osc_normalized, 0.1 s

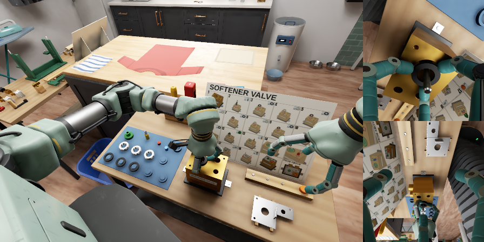R 515 -177 243, -8 26 -96, -97 20 14, 110, tips 0 -63 147, 55 31 147, -55 31 147. L 440 60 109, 0 0 -100, 22 98 0, 40, tips 0 32 134, 24 -11 133, -23 -12 133. Base. Camera 178 -125 651, 49 49 -72, 64 -76 -8

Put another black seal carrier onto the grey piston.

[0.000, 0.000, 0.000, 0.000, 0.000, 0.000, -0.54, 0.000, 0.000, 0.000, 0.000, 0.000, 0.000, 0.000, 0.000, 0.000, -0.001, -0.002, 0.034, 0.000, 0.000, 0.000, 0.23, 0.000, 0.017, 0.008, 0.016, -0.013, 0.007, -0.013, -0.012, 0.006, 0.000, 0.000, 0.000]
